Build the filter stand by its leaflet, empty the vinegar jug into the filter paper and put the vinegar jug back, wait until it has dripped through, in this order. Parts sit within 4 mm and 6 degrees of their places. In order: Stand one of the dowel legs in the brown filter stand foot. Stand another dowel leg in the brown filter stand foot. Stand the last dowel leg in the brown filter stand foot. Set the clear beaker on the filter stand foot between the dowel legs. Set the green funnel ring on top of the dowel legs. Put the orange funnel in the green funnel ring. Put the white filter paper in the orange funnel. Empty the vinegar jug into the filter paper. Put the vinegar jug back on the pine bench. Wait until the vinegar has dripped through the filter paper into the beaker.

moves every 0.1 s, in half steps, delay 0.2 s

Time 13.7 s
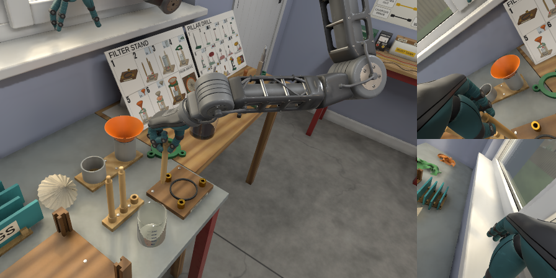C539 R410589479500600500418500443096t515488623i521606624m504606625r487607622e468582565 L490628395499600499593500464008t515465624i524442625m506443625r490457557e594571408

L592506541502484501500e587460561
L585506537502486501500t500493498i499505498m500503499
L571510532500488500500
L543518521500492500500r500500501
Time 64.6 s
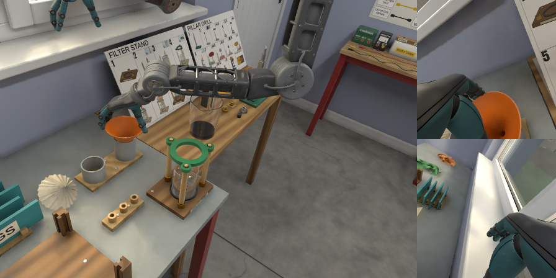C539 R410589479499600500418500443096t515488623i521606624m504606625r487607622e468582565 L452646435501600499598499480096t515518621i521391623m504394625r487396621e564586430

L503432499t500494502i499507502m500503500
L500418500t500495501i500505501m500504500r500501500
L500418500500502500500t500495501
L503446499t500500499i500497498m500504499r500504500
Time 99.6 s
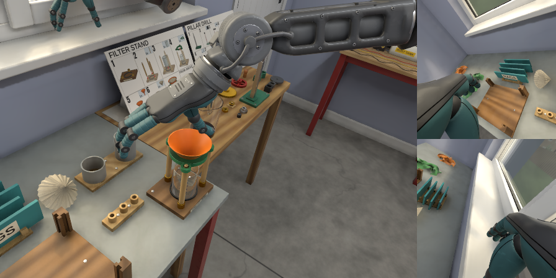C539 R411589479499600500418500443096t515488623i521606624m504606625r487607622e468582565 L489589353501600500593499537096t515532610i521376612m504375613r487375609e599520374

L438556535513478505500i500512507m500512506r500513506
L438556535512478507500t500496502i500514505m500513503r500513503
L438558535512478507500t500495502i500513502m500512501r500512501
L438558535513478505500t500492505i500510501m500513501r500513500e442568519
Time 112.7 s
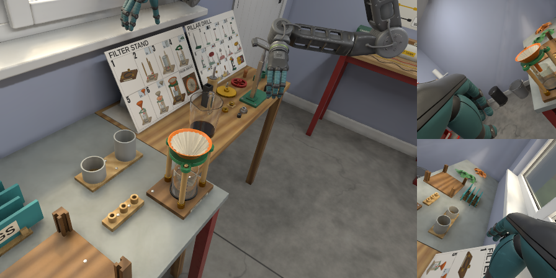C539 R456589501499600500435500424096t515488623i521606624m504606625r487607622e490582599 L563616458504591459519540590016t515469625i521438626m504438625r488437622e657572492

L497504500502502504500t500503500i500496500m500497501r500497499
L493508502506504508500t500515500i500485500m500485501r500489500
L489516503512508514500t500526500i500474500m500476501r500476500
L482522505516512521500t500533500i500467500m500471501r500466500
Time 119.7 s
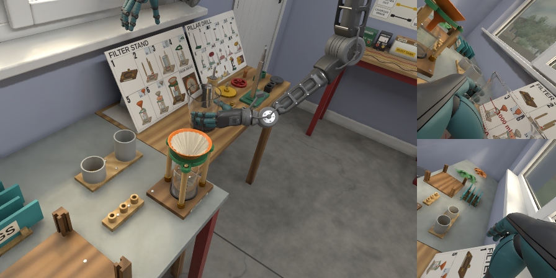C539 R456589501499600500435500424096t515488623i521606624m504606625r487607622e490582599 L515647476424514564564496577096t515514621i520387620m504393623r488393622e628585497

L460444438520470505500
L458444439520470505500
L457444441521468506500
L455444442520468508500
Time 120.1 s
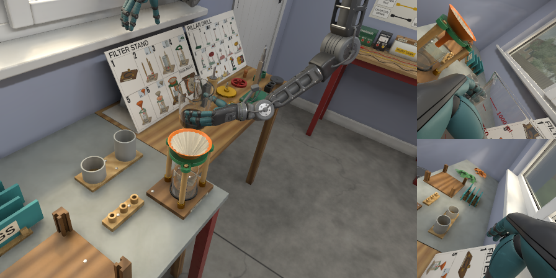C539 R456589501499600500435500424096t515488623i521606624m504606625r487607622e490582599 L506636463412503547547487587096t515515621i520387620m504393623r488393622e625586500

L455444442520470508500
L457444441521470506500
L460446443523470508500
L464450448524474506500
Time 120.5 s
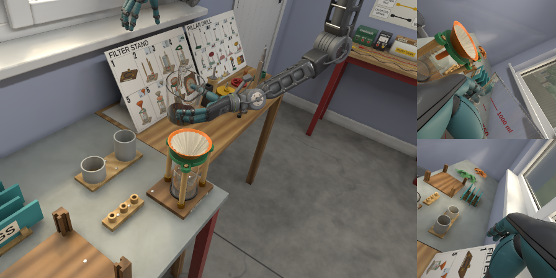C539 R456589501499600500435500424096t515488623i521606624m504606625r487607622e490582599 L496624450404493526527476593096t514515621i521387620m504393623r488393622e619587504

L474460457527482509500t503490502
L490470466532488513500
L501482476534494513500
L505484480534498513500
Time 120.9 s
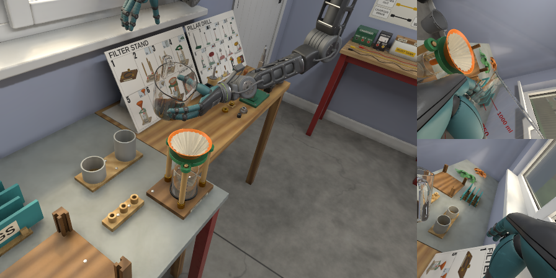C539 R456589501499600500435500424096t515488623i521606624m504606625r487607622e490582599 L489613438401485506512460591096t514515621i521387620m504393623r488393622e611588505

L508486480532500513500
L506488484529500513500
L504490487522500509500
L503494491513500507500
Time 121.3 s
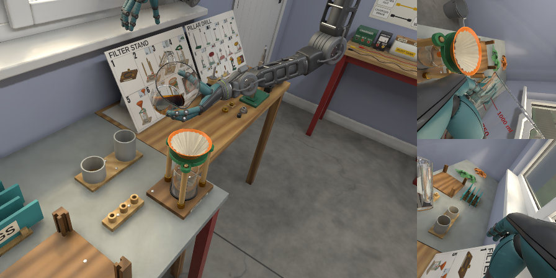C539 R456589501499600500435500424096t515488623i521606624m504606625r487607622e490582599 L490610433403476499514440579096t515515621i521387620m504393623r488393622e614587499

hold
L501500499501500501500
hold
hold
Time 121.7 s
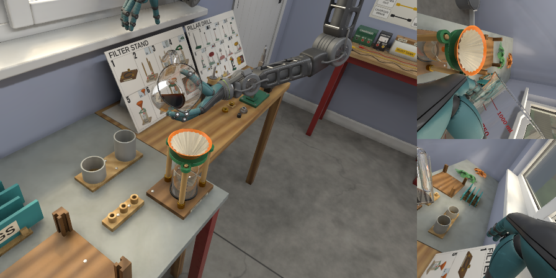C539 R456589501499600500435500424096t515488623i521606624m504606625r487607622e490582599 L490608431404471496517432572096t515515621i521387620m504393623r488393622e616587495

Lt502491502i499516505m500502501
hold
L499498499
hold
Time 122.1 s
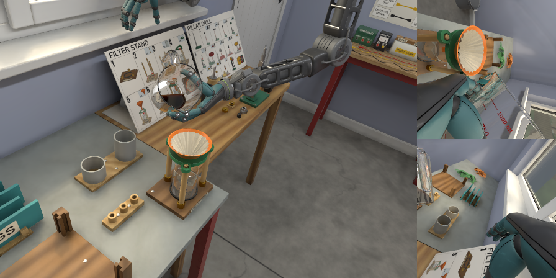C539 R456589501499600500435500424096t515488623i521606624m504606625r487607622e490582599 L491608431404471496517432572096t515515621i521387620m504393623r488393622e616587495

hold
L499498499
hold
hold
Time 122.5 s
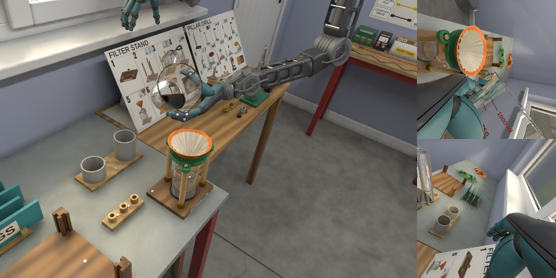C539 R456589501499600500435500424096t515488623i521606624m504606625r487607622e490582599 L491608431404471496517432572096t515515621i520388620m504393624r488393622e616587495

L503498497506500503500
L505496494512500505500
L508492488517500508500
L509490487522500509500
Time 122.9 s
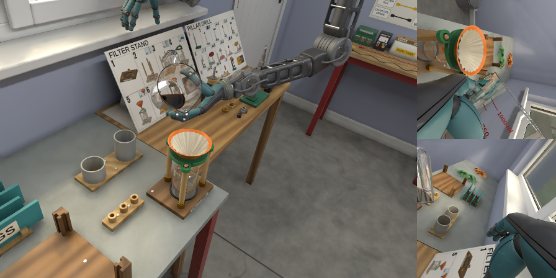C539 R456589501499600500435500424096t515488623i521606624m504606625r487607622e490582599 L491608430405471495518431571096t515515621i520388620m504393624r488393622e616587495

L508492488522502509500
L507494490517500508500
L505496491514500508500e505498491
L503496494516500506500
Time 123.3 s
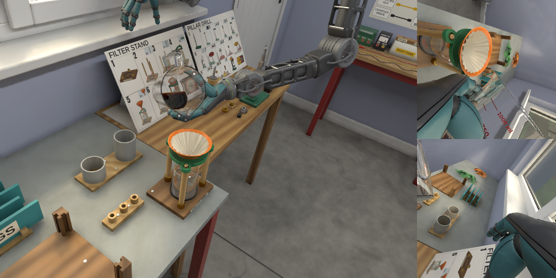C539 R456589501499600500435500424096t515488623i521606624m504606625r487607622e490582599 L492607428406466491522423560096t515515621i520388620m504393624r488393622e619585490

L501498493512500505500
L501496493510500504500
L501498496510500504500
L503496494510500504500
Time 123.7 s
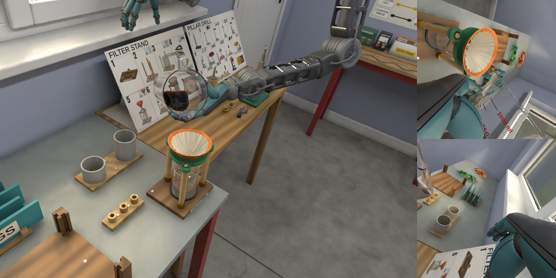C539 R456589501499600500435500424096t515488623i521606624m504606625r487607622e490582599 L493606426408463487525419553096t515515621i520388620m504393624r488393622e620585488

L501496496510500504500
L501494496510500504500t501491502i500516505
L501496496509500505500
L501496496509500505500
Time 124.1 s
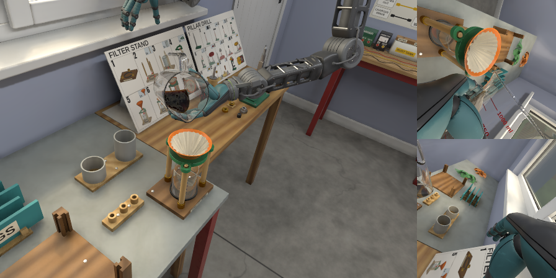C539 R456589501499600500435500424096t515488623i521606624m504606625r487607622e490582599 L494605425409462484527416547096t515515621i520388620m504393624r488393622e621584486

L500496497510500504500
L500496497510500504500e500500497
L501496496510500504500
L501496496510500504500
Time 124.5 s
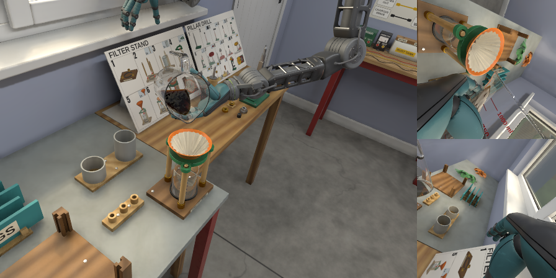C539 R456589501499600500435500424096t515488623i521606624m504606625r487607622e490582599 L494605424410460482530414541096t515515621i521389621m504393624r488393622e622584484

L501496496510500504500
L501496496510500504500
L501496496510500504500
L500496494509500505500
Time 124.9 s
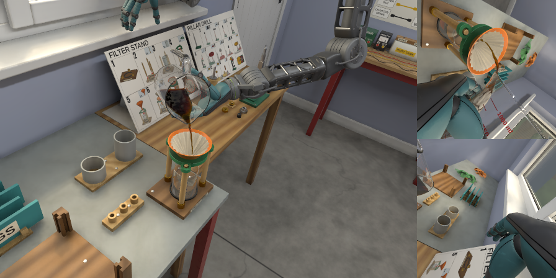C539 R456589501499600500435500424096t515488623i521606624m504606625r487607622e490582599 L495604423411459478532412535096t515515621i521389621m504393624r488393622e623583483

L500496494509500505500
L503496494510500504500e503498494
L501496496510500504500
L501498496510500504500
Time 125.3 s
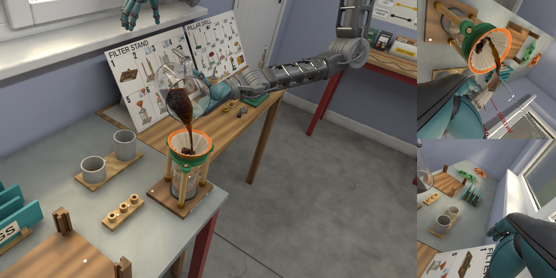C539 R456589501499600500435500424096t515488623i521606624m504606625r487607622e490582599 L495603422413458476535411529096t515515621i521389621m504393624r488393622e623583481

L503496494510500504500
L503496494510500504500
L501496493512500505500
L504496490513500507500i499517505e506492481
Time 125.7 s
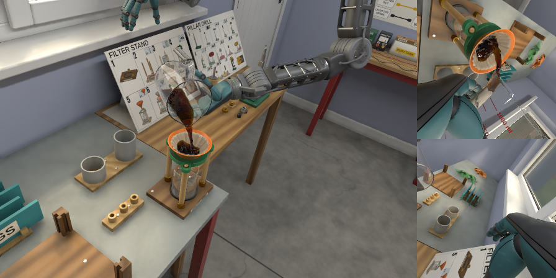C539 R456589501499600500435500424096t515488623i521606624m504606625r487607622e490582599 L496603421414457472538410522096t515515621i521389621m504393624r488393622e624582479

L505494488516500506500e508490480
L504494487517502508500e508488477
L505492486520502508500e510484468
L506494484520500508500e514478458
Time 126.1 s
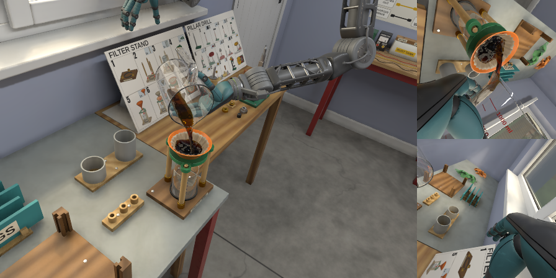C539 R456589501499600500435500424096t515488623i521606624m504606625r487607622e490582599 L496602419416457468541410513096t515515621i520389621m504393624r488393622e625580476

L505494486517500508500
L504498490512500505500
L503498494506500503500
hold
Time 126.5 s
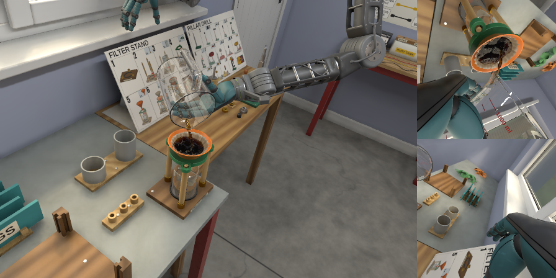C539 R456589501499600500435500424096t515488623i521606624m504606625r487607622e490582599 L498601416418456463546411501096t516516621i520389621m504393624r488393622e628576468

Lt499490502
hold
hold
hold
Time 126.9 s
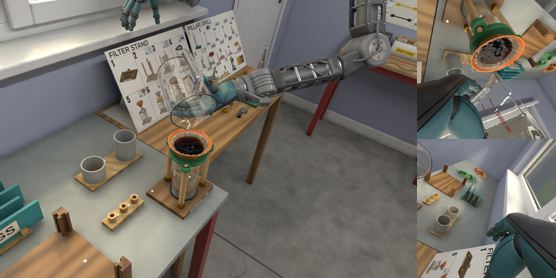C539 R456589501499600500435500424096t515488623i521606624m504606625r487607622e490582599 L498601415419457462548412499096t516516621i520389621m504393624r488393622e628575466

hold
hold
hold
hold
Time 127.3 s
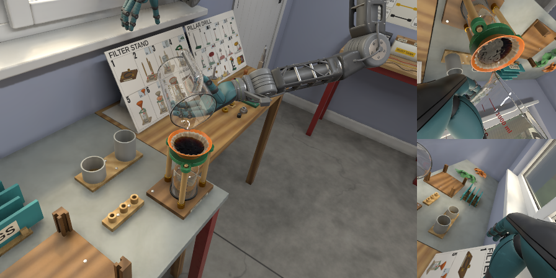C539 R456589501499600500435500424096t515488623i521606624m504606625r487607622e490582599 L498601415419457462547412499096t515515621i520389621m504393624r488393622e628575466

hold
hold
hold
hold
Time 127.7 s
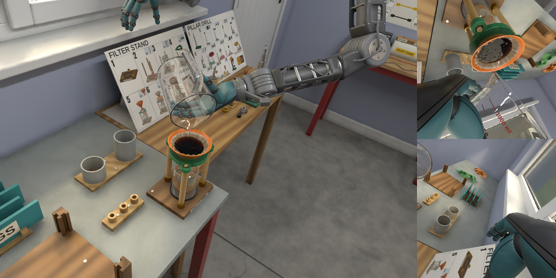C539 R456589501499600500435500424096t515488623i521606624m504606625r487607622e490582599 L498601415419457462547412499096t515515621i520389621m504393624r488393622e628575466

hold
hold
hold
Lt498490501i500517505
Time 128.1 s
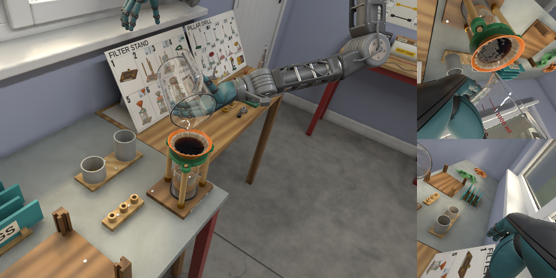C539 R456589501499600500435500424096t515488623i521606624m504606625r487607622e490582599 L498601415419457462547412499096t515515621i520389621m504393624r488393622e628575466

hold
hold
hold
hold
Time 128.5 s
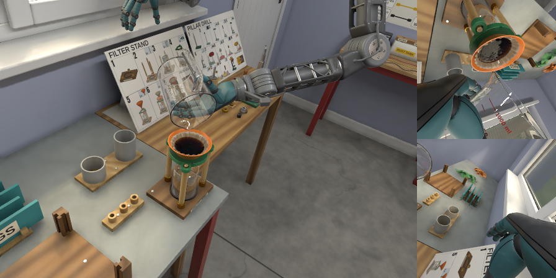C539 R456589501499600500435500424096t515488623i521606624m504606625r487607622e490582599 L498601415419457462547412499096t514515621i521389621m504393624r488393622e628575466

Lt501491502m500502500
hold
hold
hold
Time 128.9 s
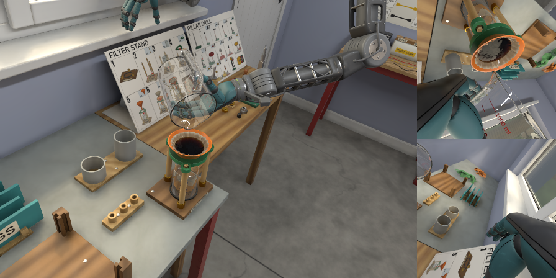C539 R456589501499600500435500424096t515488623i521606624m504606625r487607622e490582599 L498601415419457462547412499096t514515621i521389621m504393624r488393622e628575466

hold
hold
hold
hold
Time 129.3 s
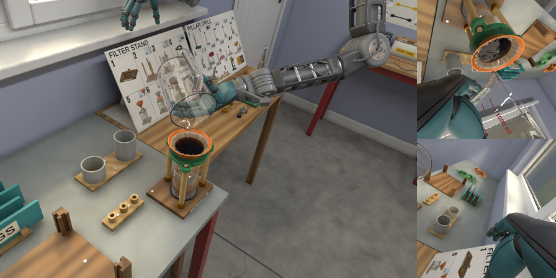C539 R456589501499600500435500424096t515488623i521606624m504606625r487607622e490582599 L498601415419457462547412499096t514516621i521390621m504394624r488393622e628575466

hold
hold
Lt502490502i499516505
hold
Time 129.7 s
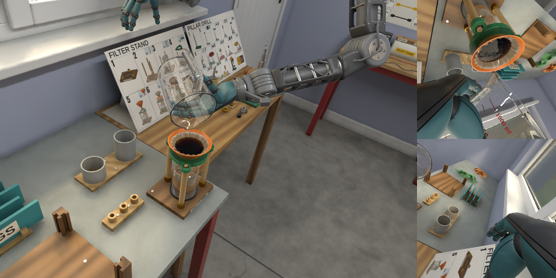C539 R456589501499600500435500424096t515488623i521606624m504606625r487607622e490582599 L498601415419457462547412499096t514516621i521390621m504394624r488393622e628575466

hold
hold
hold
hold
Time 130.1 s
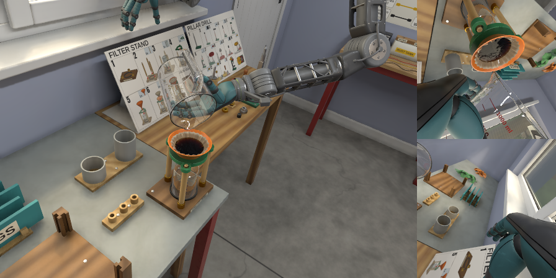C539 R456589501499600500435500424096t515488623i521606624m504606625r487607622e490582599 L498601415419457462547412499096t516516621i521389621m504394624r488393622e628575466

hold
Lt499490502
hold
hold
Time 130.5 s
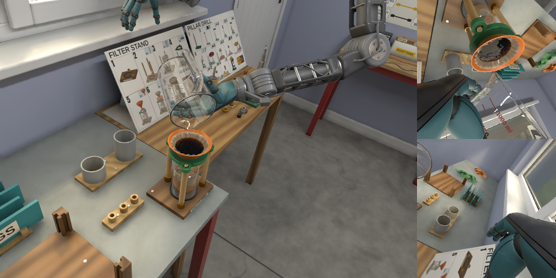C539 R456589501499600500435500424096t515488623i521606624m504606625r487607622e490582599 L498601415419457462547412499096t516516621i521389621m504394624r488393622e628575466

hold
hold
hold
hold
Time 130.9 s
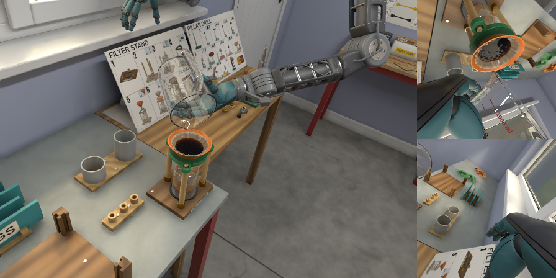C539 R456589501499600500435500424096t515488623i521606624m504606625r487607622e490582599 L498601415419457462547412499096t515516621i521389621m504394624r488393622e628575466

hold
hold
hold
hold
